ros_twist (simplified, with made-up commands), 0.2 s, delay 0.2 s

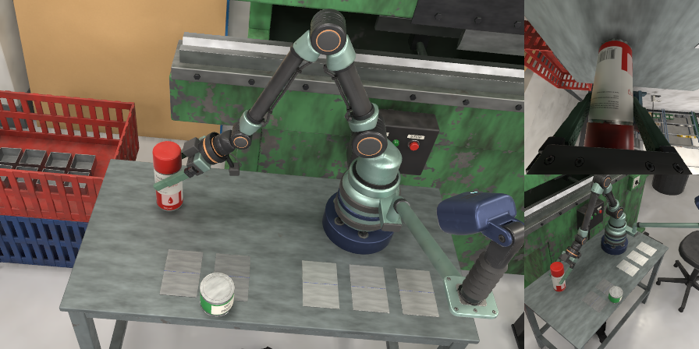R 482 -20 103, 76 -3 -65, 4 100 0, 65. Camera 294 854 1013, -4 -70 -71, -100 -4 9

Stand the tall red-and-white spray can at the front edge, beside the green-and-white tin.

twist: {linear: {x: 0.000, y: 0.000, z: 0.010}, angular: {x: 0.00, y: 0.00, z: 0.00}}
gripper: {position: 0.057}
